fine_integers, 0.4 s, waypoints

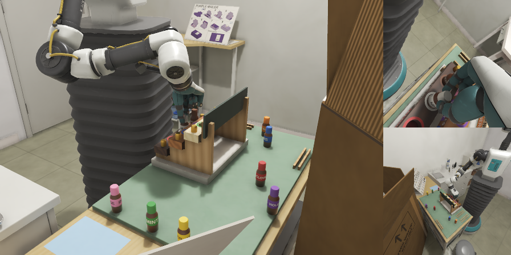R 304 -243 118, 0 0 -100, 3 100 0, 6, tips 15 32 124, 16 61 125, 6 45 63, -10 42 56, -22 42 51. Base. Camera 586 -1083 513, -27 86 -43, 96 29 0
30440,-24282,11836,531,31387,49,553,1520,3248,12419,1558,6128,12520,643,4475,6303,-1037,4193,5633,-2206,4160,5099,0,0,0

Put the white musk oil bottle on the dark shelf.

30456,-24274,11820,535,31390,43,1075,1531,2789,12450,1569,6615,12574,635,4430,6329,-1037,4109,5620,-2173,4158,5085,0,-6,0
